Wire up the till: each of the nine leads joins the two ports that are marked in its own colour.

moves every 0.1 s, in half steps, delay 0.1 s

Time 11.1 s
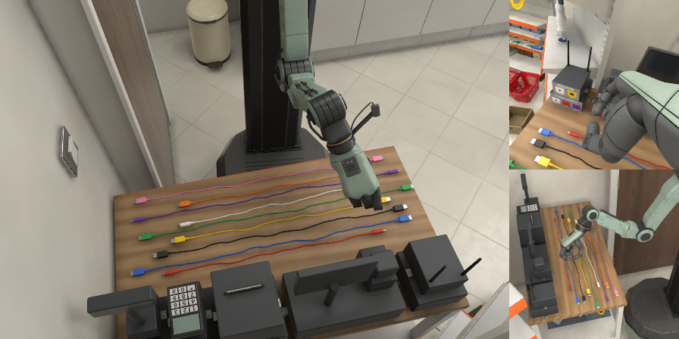C557 R569732379540591509517502401001t523541627i524571628m508552588r487549579e525724477

R525510473t499497502i499504502m500500501r500500501
R515504485496500498500t500499501
Rm500500501
hold
hold
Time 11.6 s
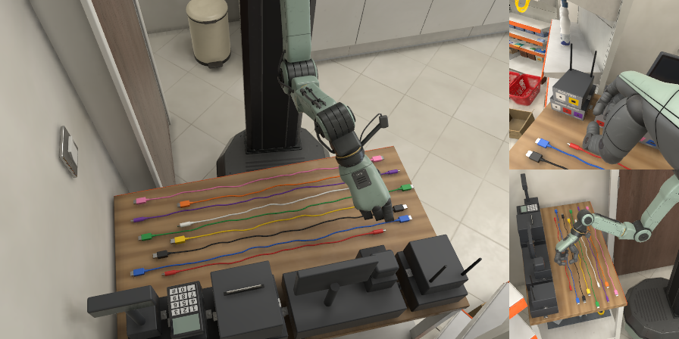C557 R574734374540591508519500402005t522539628i524574630m508553589r487548580e527722474

R500504500
R500512500e500512500
R500524500e500526500
R500536500e500538500
R500546500e500542502
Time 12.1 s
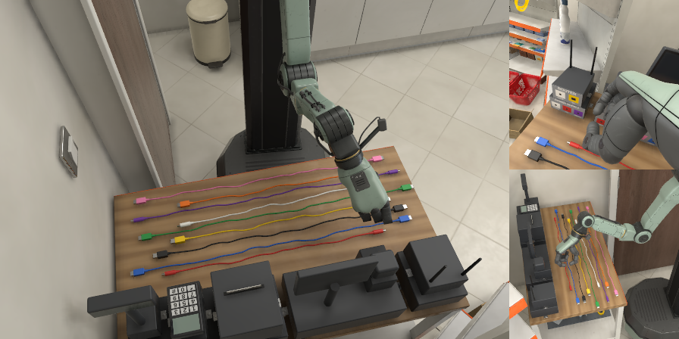C557 R573738374540591507519500402005t522539628i524574630m508553590r487548580e527725474

R500552500e500544504
R500548500e500542502
R500540500e500540500
R500538500e500540500
R500540500e500540500
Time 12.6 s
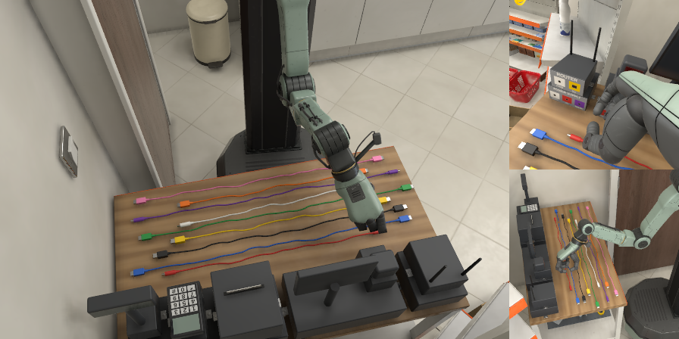C557 R573750374540591508519500402005t522539628i524574630m508553590r487548580e527736475

R500540500e500540500
R500538500e500540500
R500538500e500540500
R500538500e500540500
R500538500e500540498
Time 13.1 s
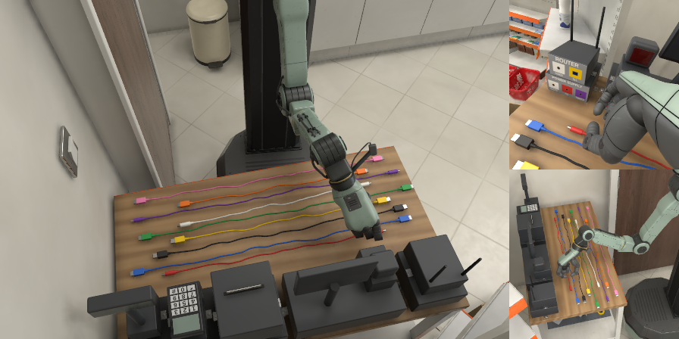C557 R573762374540591507519500402005t522539628i524574630m508553590r487548580e527747475

R500540500e500540500
R500536500e500538498
R500528500e502538496
R500514500e502526494
hold
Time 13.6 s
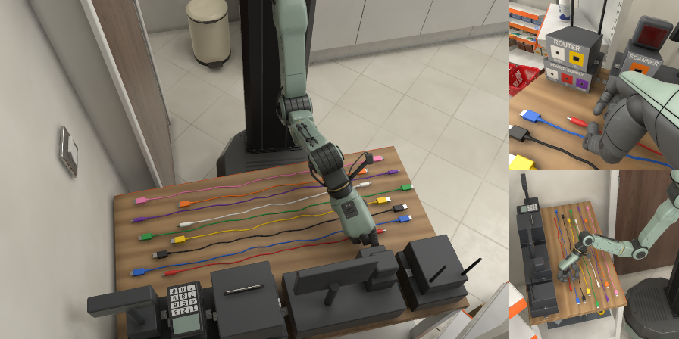C557 R573771374540591507519500402005t522539628i524574630m508553590r487548580e527758474

hold
hold
hold
hold
R514506503504500502500
R526512505506500502500
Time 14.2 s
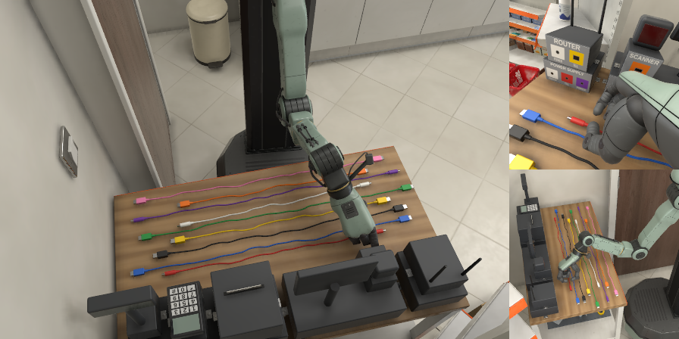C557 R573771374540591507519500402005t522539628i524574630m508553590r487548580e527759474

R526520503506500502500
R516528501508502502500
R508528502
R502522502
R500512502
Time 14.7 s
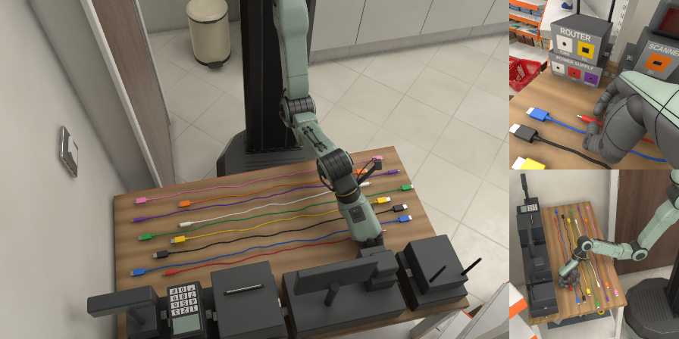C557 R579777375539591513518506402005t522539628i524574630m508553590r487548580e529759473

R500504500
hold
R500502500t499503500i500497500
Rt500505500i501496500
Ri501495500
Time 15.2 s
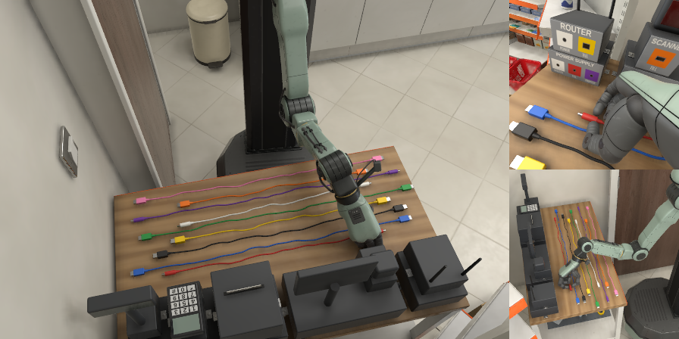C557 R579778375539591513518506402004t522540628i524573630m508553590r487548580e529759474

Ri501495500
Rt499502501i500495501
Rt499498500i499500500
Rt500503499i501496498m500500499r500500499
Rt500504498m500500497r500500497
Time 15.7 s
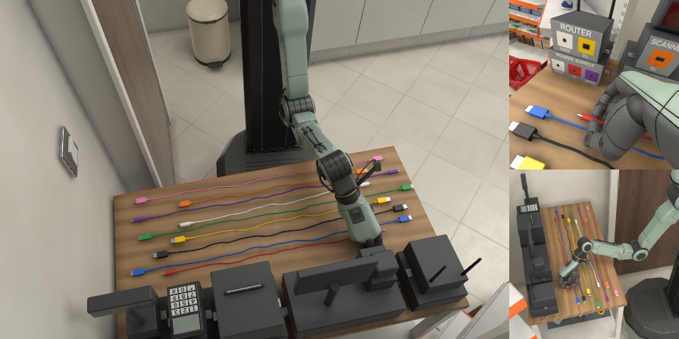C557 R579778375539591513518506402000t523542628i524568631m508553590r487548580e529759474

Rm500500496r500500496
Ri500496498m500500496
Rt500505499i500495498m500500496r500501497
Rt500505498m500500497r500501497
Rt500506498i501494497m500500497r500501497
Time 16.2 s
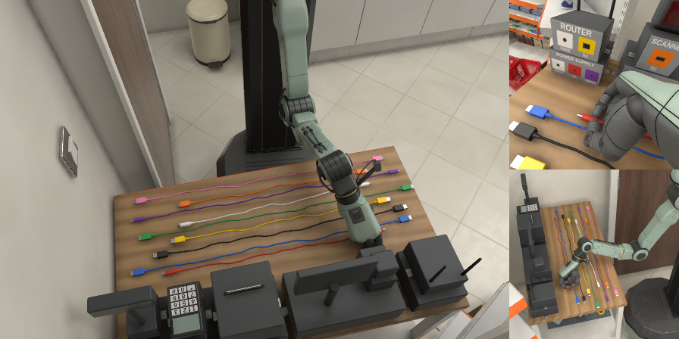C557 R579778375539591513518506402000t523543628i524568631m508553584r486549575e529759474

R500492500500502500500
R500474500500508500500t500507497i501493496m500500497r500501498
R502458500498518500500t501508497i502492496r500501498
R502456504498528500500t500506498i501494497m500500497r500501497
R504460506500534500500t501507497i502493496m500501497r500501497
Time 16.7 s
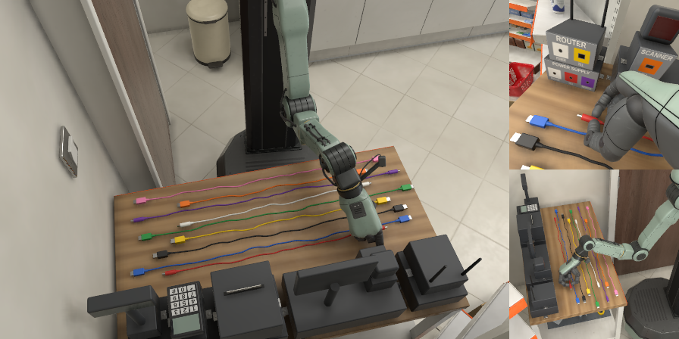C557 R579772375540591508508505400000t522543629i525568631m508553580r486551571e530759474

R506464506500536500500t501508496i501492495m500501497
R510466508498536500500t501509496i501491495r500500498
R510470510498536500500t501510495i501490494r500500499
R512472510498536500500i502489494m500500499
R516476511500536502500
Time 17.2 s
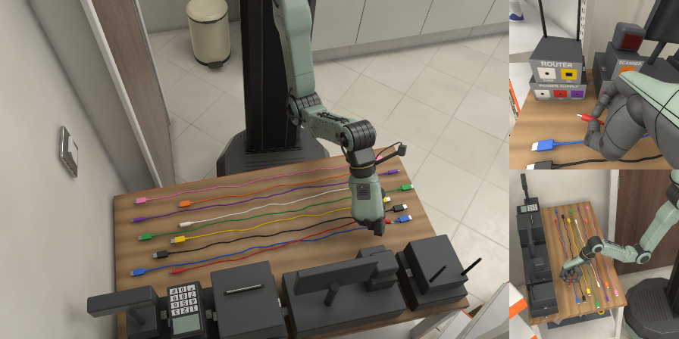C557 R581762376541591493474504404000t522543629i524568631m508554576r486551568e535760477

R520480511500536502500
R525486513498536502500
R527492513498536502500
R527498513500536502500
R528504509500536500500
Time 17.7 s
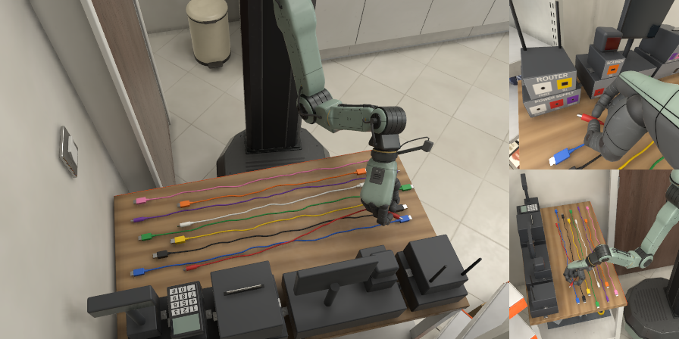C557 R587758379535591478442502418000t522543629i524568631m508554576r486551568e544758478

R528510507500536500500
R526516505500538502500
R524518501500538502500
R524522497500536502500
R522522493500536502500
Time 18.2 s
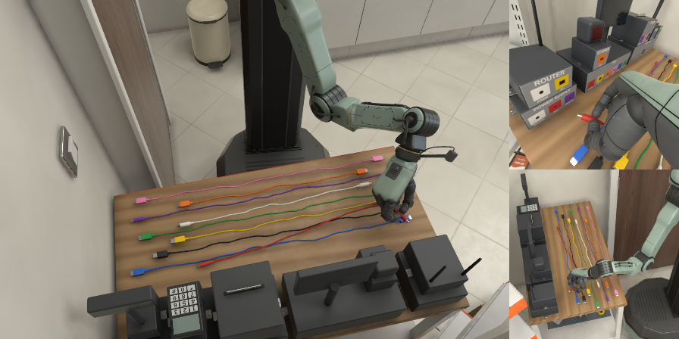C557 R593762380524591467417502444000t522543629i524568631m508554576r486551568e554754477

R520524489500536502500
R519526485500536502500
R517526481500534500500
R515524477500532500500
R511520474500526500500
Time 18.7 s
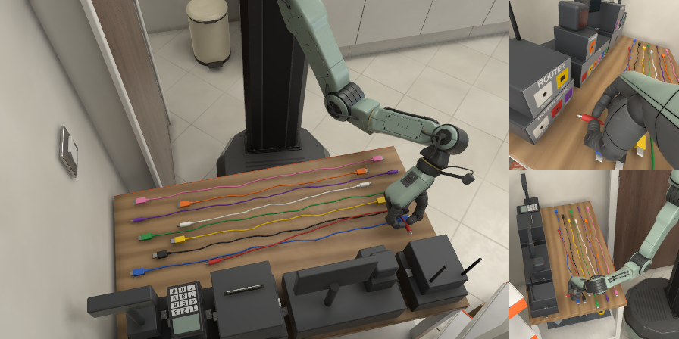C557 R598769375511591461403501475000t522543629i524568631m508554576r486551568e564746470

R511514468500514500500
R507508472500506500500
hold
R500500498t501509496i502491495
Rt500505497i501494496r500501499
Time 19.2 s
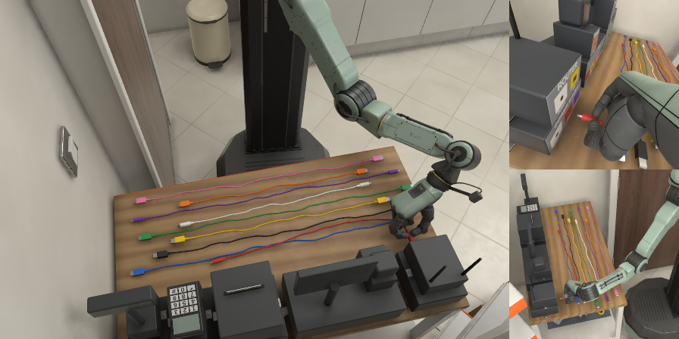C557 R600772369506591460401500486000t522543629i524568631m508554576r486551568e570738464

Rt500504498i501495497
R500500498t500505498i501494497
R502500494
R502500490502500500500
R502500490t501506497
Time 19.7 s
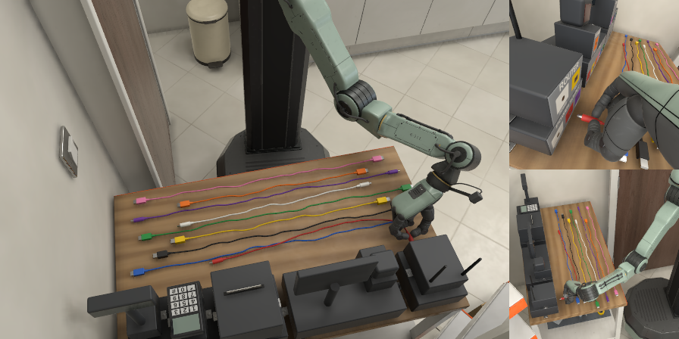C557 R600772369506591460401500485000t522543629i524567631m508554576r486552567e570737463

R502498490
R500498490502500500500
R500498492
R502500494
R502500494
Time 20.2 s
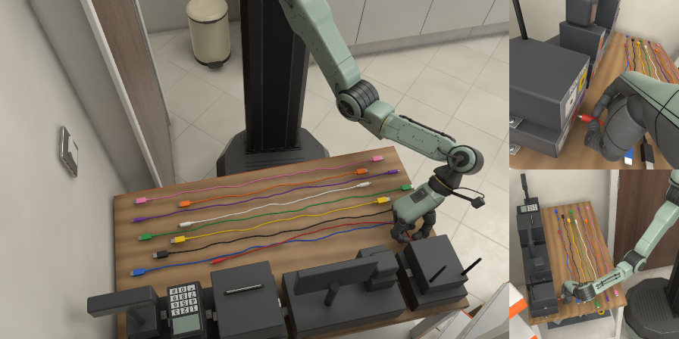C557 R600772366506592461401500485000t522543629i524567631m508554576r486552567e571735461

R500500492
R500500492
R500500494
R500498494
Rt501507497i501492496
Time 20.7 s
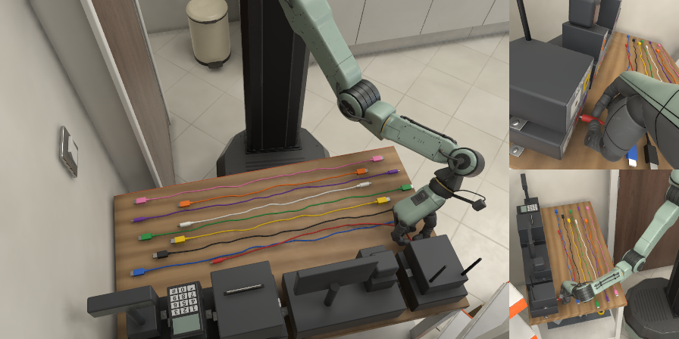C557 R600772364506592461401500485000t522543628i524568631m508554576r486552567e571733460

Rt502508496i502491495
Rt502509496i502490494
Rt502510495i502489493
Rt502512495i502488493
R502502498t503519490i504482488m500500501r500499501
R506500494t505525484i506476482
